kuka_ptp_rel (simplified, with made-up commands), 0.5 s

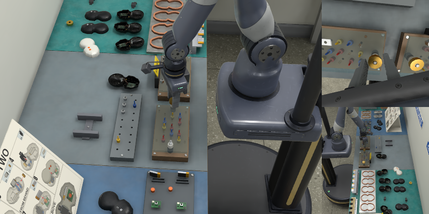R joints -12 28 127 0 25 171, 316 54 877, 0 0 -100, 36 -93 0, 34. Torso joints 528. Base. Camera 313 1020 1902, 3 -67 -74, -100 -5 0

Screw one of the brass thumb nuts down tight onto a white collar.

PTP_REL {A1 0.16, A2 0.00, A3 -0.03, A4 0.22, A5 0.05, A6 -52.89}
